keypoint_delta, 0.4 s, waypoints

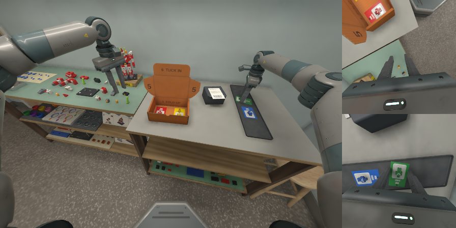R 488 478 631, 0 100 0, 41 0 91, 62. L -274 338 529, 0 100 0, -50 0 -86, 40. Base. Head 0 45. Camera 498, 0 71 70, 100 0 0

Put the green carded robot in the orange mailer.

R501499501502500505497500494 L500500500 B500500500
